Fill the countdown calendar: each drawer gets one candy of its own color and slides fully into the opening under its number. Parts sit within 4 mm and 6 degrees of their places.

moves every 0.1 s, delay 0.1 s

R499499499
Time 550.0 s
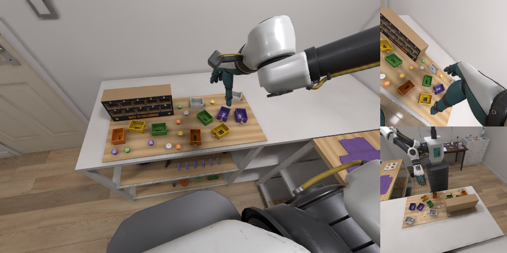C555 R528583345500600500468500595096t515488623i521606624m504606625r487607622l472604602e596498281

Rm500498500
Ri498500500m500481499r500489501l500498501
Ri496500500m500456485r500458494l502476507
R498498500i495500500m502444462r502436467l506446496
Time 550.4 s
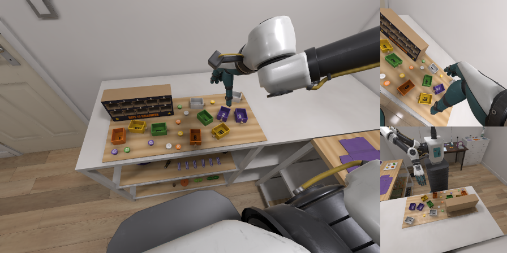C555 R528584345500600500468500595096t515488623i520606624m504595625r487600622l472603603e596499281

Rm502458456r503448447l507438468
Ri498500500m502482468r502476456l504462454
Rm501496486l502488462
Rm500499494l500500484
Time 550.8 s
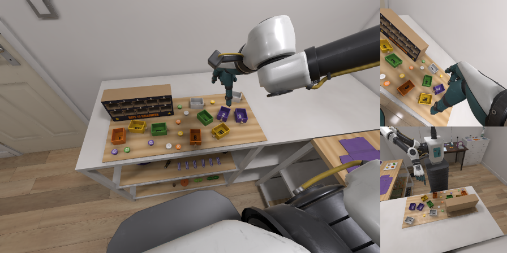C555 R528583345500600500468500595071t515488623i516604624m506544580r490539572l478538570e596498281

Rt500501500i500499500m500500496r500501495l501500494
R499500505502499501500t500511501i500489501m500500497
R499501514505498502500t500514501i500488501
R500503524510497503500t500515501i500485501
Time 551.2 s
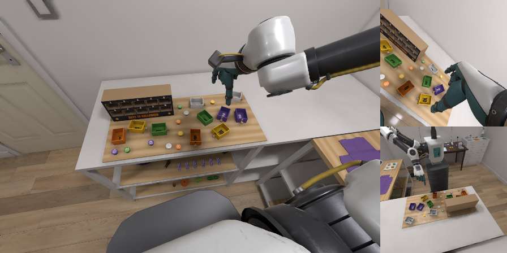C555 R528584347499600501467498595062t515494624i516598625m506544575r490540567l479539559e597499281

R500505531515496504500t500513500i500486500
R501506531519495505500t500513500i500487500
R502506529521494506500t500513500i500488500
R503504523522494507500t500502500i500499500
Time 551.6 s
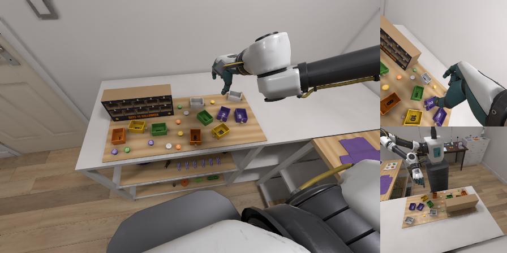C555 R528586358493598521463478590036t515511624i516581625m506544575r490540566l479539559e604512286

R504504518522493508500t500509499i500491499m500500498r500500498l500501499
R505504512521492510500t500502500i500496500m500500499r500500499l500500501
R506505507520491511500t500503500r500499500l500500501
R506506503519488512500t500503500i500497500r500500501l500500501
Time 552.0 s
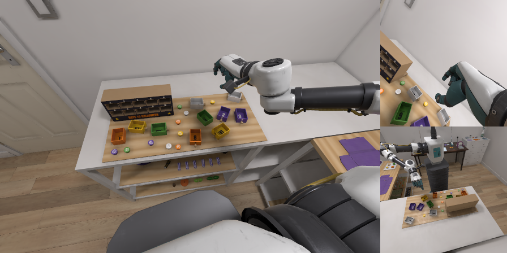C555 R529587366479587545459451577026t515518624i516574625m506544573r490540565l479539559e614536285

R504509499517486510500t501516497i501485497m500500498r500500498l500501498
R501509496514485508500t500501500i499500500m500500501r500501500l501500500e502576471
R498513496510486504500t500498501e495564478
R495515497508487502500r500500501l500500501
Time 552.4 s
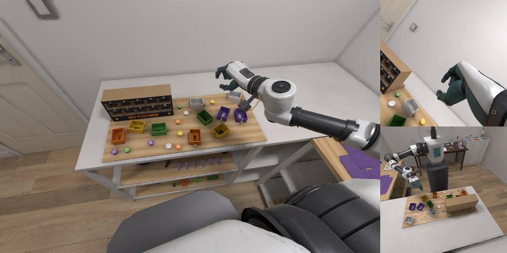C555 R530590367460572556455431557016t515525623i516568624m506544573r490540565l479539559e619565274

R492518499507487500500
R487519501506487498500t500499500i500501500
R483523504504486495500
R476529508502485491500
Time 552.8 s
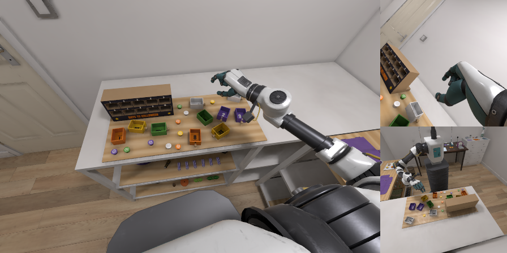C555 R528598366451568555446427542023t515520625i515573625m506544574r490540566l478539560e613589269

R470534512499484487500
R466538515495485484500
R465538516491488482500
R465538516488490481500
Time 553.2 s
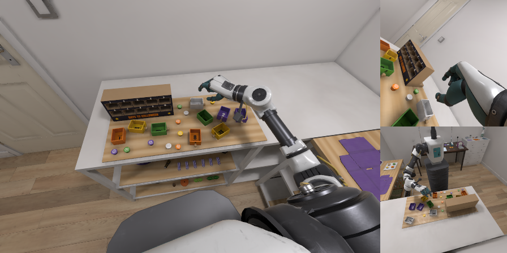C555 R517612371454577544428439531024t515520625i515574625m506544574r490540566l478539560e593609276

R465538516485492479500
R466539516482494478500
R469538514481497478500
R472538511481499478500
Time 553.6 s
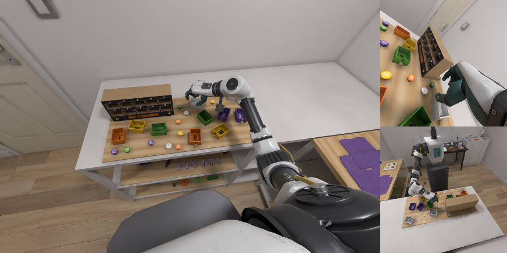C555 R505628377473594522412467533024t515520625i515574625m506544574r490540566l478539560e570615291

R477536508483500480500
R483531504488500484500
R490524501492500489500
R496513499
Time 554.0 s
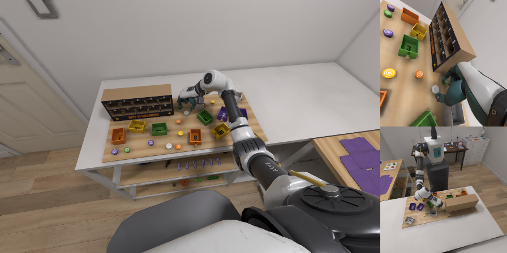C555 R498642379497600502407497537024t515520625i515574625m506544574r490540566l478539560e552612301

hold
R500499499
hold
hold
hold
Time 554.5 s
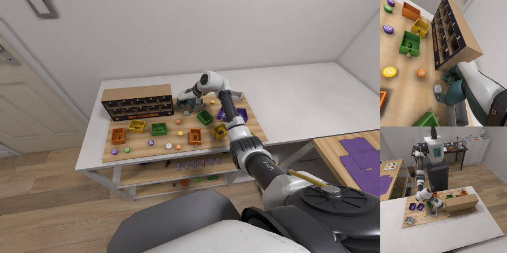C555 R497644379500600500407500537024t515520625i515574625m506544574r490540566l478539560e549612302

R499498499
R499497498
hold
R499497499
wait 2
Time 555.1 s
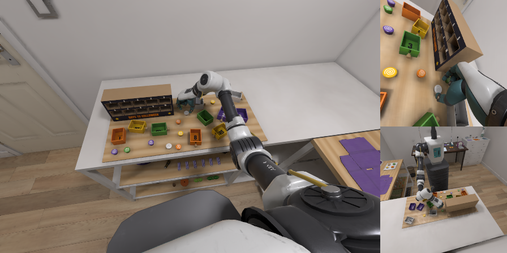C555 R497644379500600500407500537024t515520625i515574625m506544574r490540566l478539560e549612302

hold
R500500498
R501502498
R502504498500500499500
R502504499
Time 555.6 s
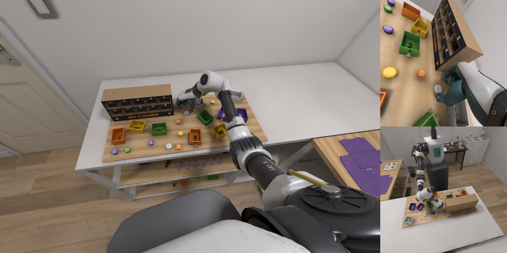C555 R497645379500600500407500537024t515520625i515574625m506544574r490540566l478539560e549612302

R502504499
R501504499
R501505498
R500505499
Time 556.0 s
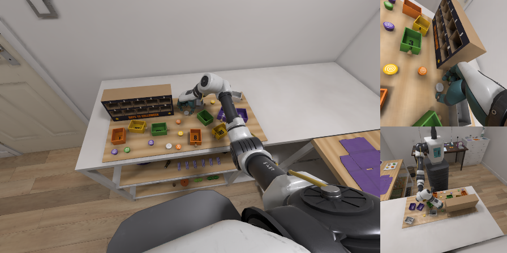C555 R498647379500600500407501537024t515520625i515574625m506544574r490540566l478539560e549612302

R499504499
R499504499
R499504499
R499505498
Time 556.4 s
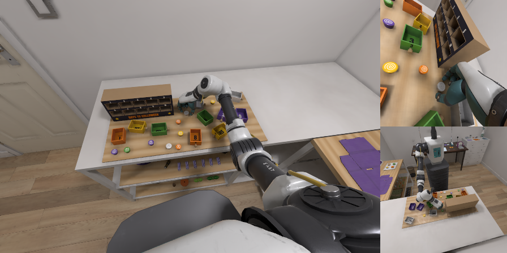C555 R498649379500600500407500537024t515520625i515574625m506544574r490540566l478539560e549613301

R499503499
R500498499
hold
Ri500501500
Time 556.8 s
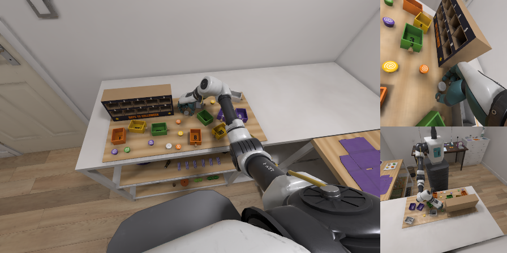C555 R498650379500600500407500537024t515520624i515573625m506544574r490540566l478539560e549613301

hold
hold
hold
Rt500510500i500491500
Rt500512500i500489500
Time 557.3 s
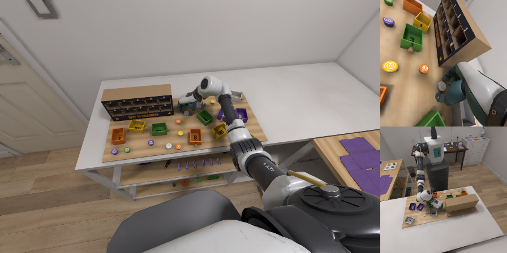C555 R498650379500600500407500537024t515520624i515574625m506544574r490540566l478539560e549613301

Ri500489500
Rt500505499i500496499m500500499l501500499
R499495498t501505498i501495498m500500497r500500497l501500497
R500485499t500507498i501493498
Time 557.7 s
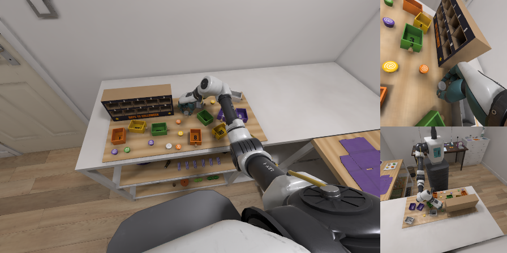C555 R498650379500600500407500537011t515529625i515566625m506544574r490540566l479539559e549613301

R504473504500502500500m500500497r500500497
R513465515500505500500m500500497r500500497l500500498
R522467525500509501500m500500497l500500498
R529478533500511501500
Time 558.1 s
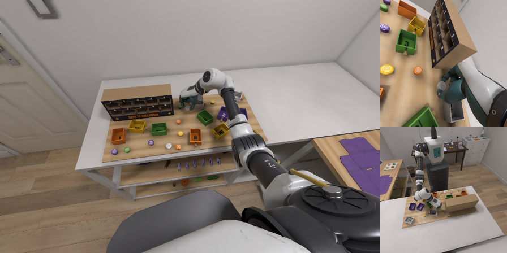C555 R501641382500600500409500540010t515529624i515565625m506544570r490540562l479540556e550610304

R529491533500512500500m500500497r500501498l500501498
R522502525500510499500
R514506515501507499500
R506505506
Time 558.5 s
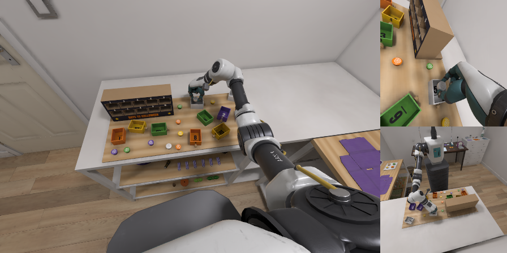C555 R511638394500600499415500553010t515529624i515565625m506544567r490541559l478540554e554603310

hold
hold
hold
R500500498
R501502497
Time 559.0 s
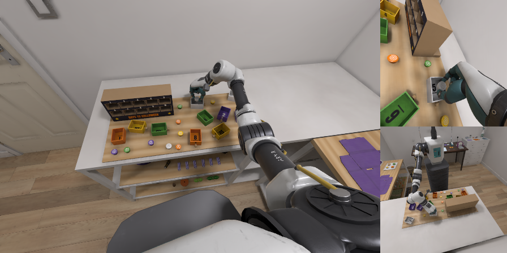C555 R512639395500600500416500554010t515529624i515565625m506544567r490541559l478541554e554603310

R501508497
R501512498
R500514498
R499511499
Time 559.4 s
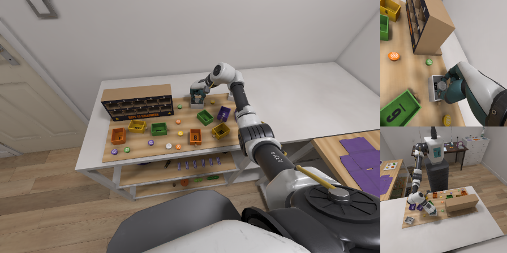C555 R513643395500600500416500554010t515529624i515565625m506544567r490541559l478541554e555603309

R499506498
R499501499
hold
hold
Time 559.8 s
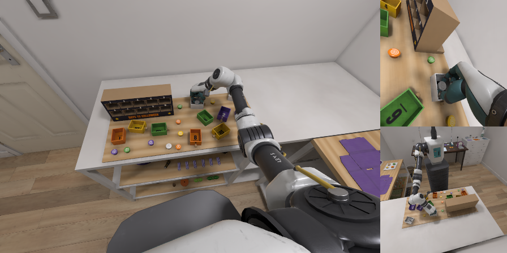C555 R513646395500600500416500554010t515529624i515565625m506544567r490541559l478541554e554604309

Rt501505499i500496499
Rt500502500i500499500
Rt500499500i500501500
Rt500497500i500503500
Rt500496500i500504500
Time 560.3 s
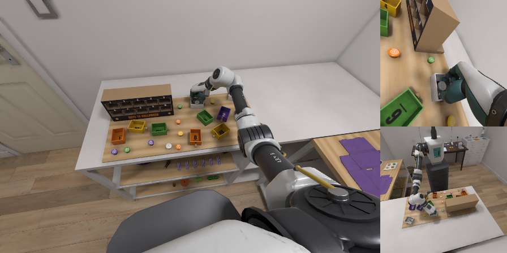C555 R513646395500600500416500554011t515529625i515566625m506544567r490541559l478541554e554604309

hold
Rt500497500i500501500m500500501r500500501l500500501
hold
R500496499m500500503r500500502l500500502
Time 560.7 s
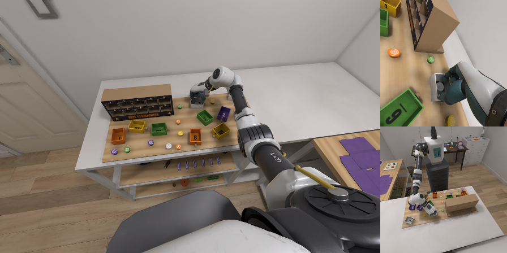C555 R513646395500600500416500554017t515525624i515570625m506544567r490541560l478541554e554604309

R501486499500501500500m500499503r500499503
R504475500500504500500m500499503r500500502l500500502
R518474504500513500500i500501500m500499503r500500502
R534482508500523500500m500500502r500500502l500500502
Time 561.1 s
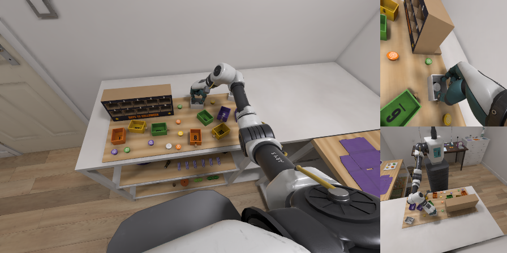C555 R514641395500600500418500557017t515524624i515570625m506543570r490541562l478540556e555604309

R544497510500529500500m500500502
R545508509500529500500m500500502r500500502
R536515507500523500500r500500502l500500501
R525516504501516500500m500501502l501499502
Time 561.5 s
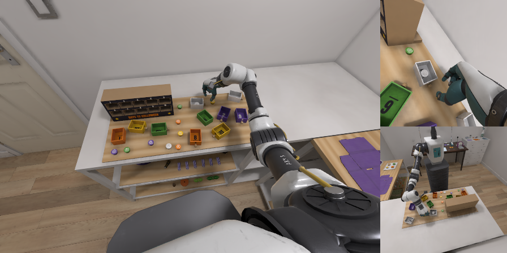C555 R530641399500600500443500582018t515524624i515571625m507542573r490540565l478540558e564604306

R512511501501509499500
Rl501499501
hold
hold
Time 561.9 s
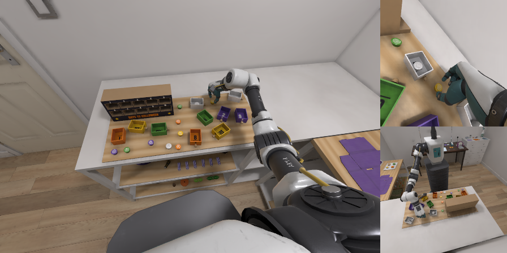C555 R535645400501600500453500588018t515524624i515571625m507543574r490540566l479539560e567605304

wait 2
R500505499500499501500t500496500i500503500
R501512500499499501500
R501514500
R500509500
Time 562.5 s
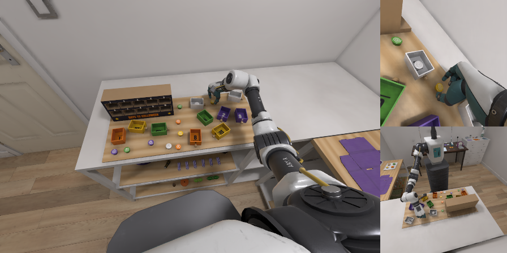C555 R535647400500600500452500588022t515521624i515573625m507543574r490540566l479539560e567606304

R499503499
R499500498
hold
hold
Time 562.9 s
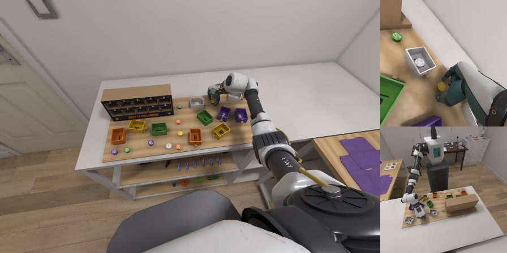C555 R535650400500600500452500588024t514520624i515574625m507543574r490540566l479539560e566606304

Rt501507500i500494500
Rt500512500i500488500
Rt500503500i500495500
Rt501506499i501493499m500500498r500500498l500500499
Rt501506498i501493498m500500497r500500497l500500497
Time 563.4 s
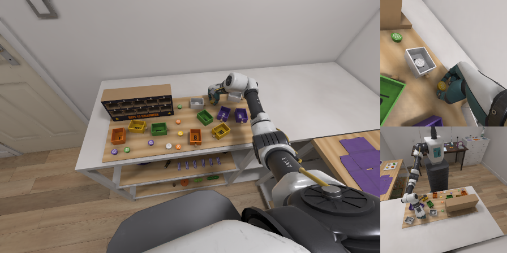C555 R535650400500600500452500588012t515528625i515567626m507543574r490540566l479539560e566606304

Rt501507499m500500497
R500496498m500500497r500500497l500500497
R500487497500499500500t500505499m500500497r500500497
R500476494500497500500m500500497l500501498
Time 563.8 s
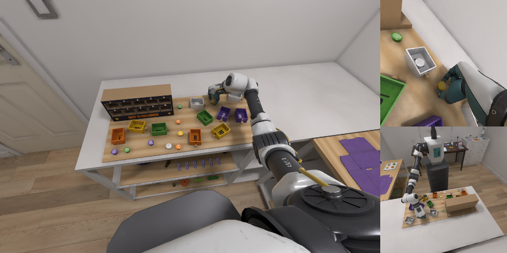C555 R535650400500600499452500588010t515529624i515566625m507544571r490540563l479539557e566606304

R501468482499490500500m500500497r500501498l500501498
R502469468498482499500
R504475455498474499500
R504481449499469499500
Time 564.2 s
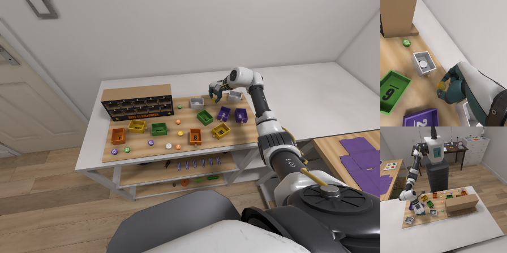C555 R536641394500600498442502582010t515529624i515566625m507544567r490541560l478540554e571605302

R505487445499467499500
R504490445499467500500
R504493445499466500500m500500499r499501499
R504496446500466501500
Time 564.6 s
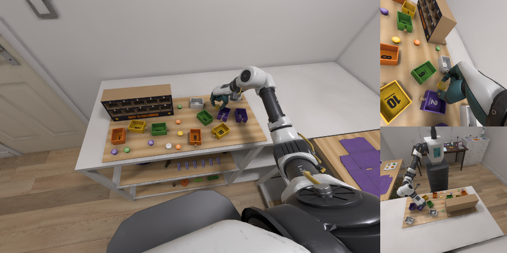C555 R537635375503600498414503552010t515529624i515566625m507544567r490541560l478540554e582606295

R504501449500467502500
R504505453500470502500
R503510463500477502500
R502512473500484502500
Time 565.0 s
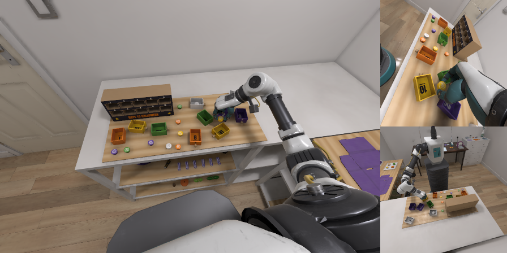C555 R539636356502600500401502512010t515529624i515566625m507544566r490542559l478540554e590606287

R500509486499492502500
R500503494
R499500499
hold
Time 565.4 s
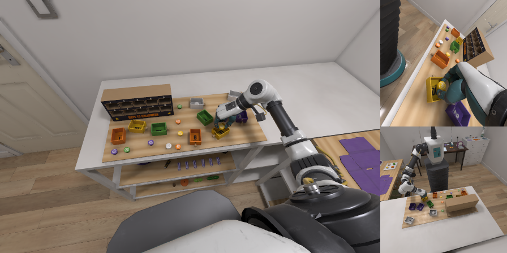C555 R540639349499600500400499497010t515529624i515566625m507544566r490542559l478540554e592607284

hold
R500507499501499499500
R501515498
R501518498
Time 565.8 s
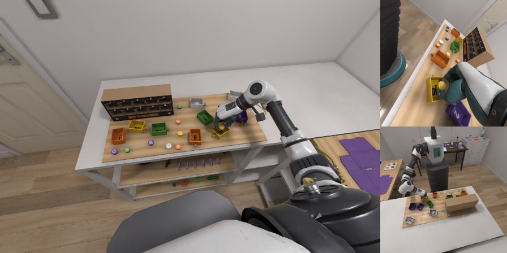C555 R540640349500600500400500497010t515529624i515566625m507544566r490542559l478540554e591607284

R501513499
R500507499
hold
hold
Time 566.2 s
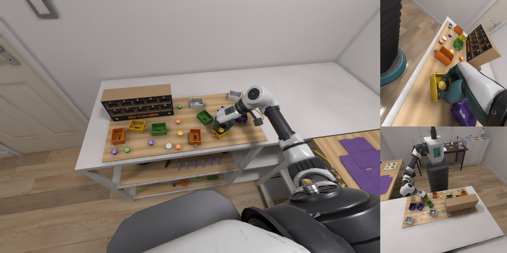C555 R540646349500600500400500496010t515529624i515566625m507544566r490542559l478540554e590609282

hold
Rt499504499i500496499
Rt500501500i500499500
Rt500499500i500501500
Rt500497500i500503500
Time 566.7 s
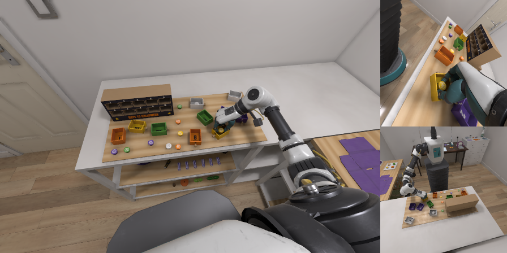C555 R540646349500600500400500496011t515529624i515566625m507544566r490542559l478540554e590609282

Rt500496500i500504500
hold
Rt500497500m500500502r500499501l500500501
hold
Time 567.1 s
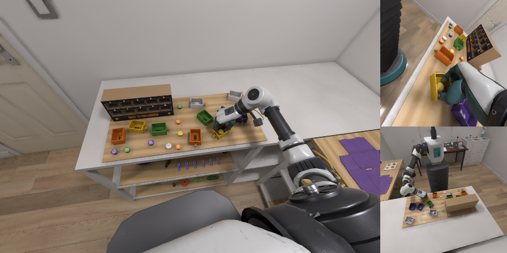C555 R540646349500600500400500496017t515525624i515570625m507544567r490541560l478540554e590609282

R499496499r500500501
R499485499
R499473499t501498500
R499467499m500500503r500500502l500500502
R499469499t500499500m500500504r500498503
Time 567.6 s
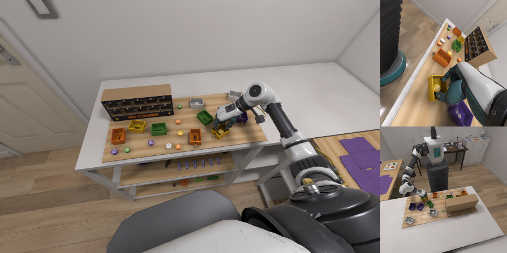C555 R540640349500600500400500496019t515523624i515570625m507544568r490542560l478540555e591607283

R499479499m499500505r500498503
Rm499500502r500499503l501500502
Rm500500502
Rr500500502
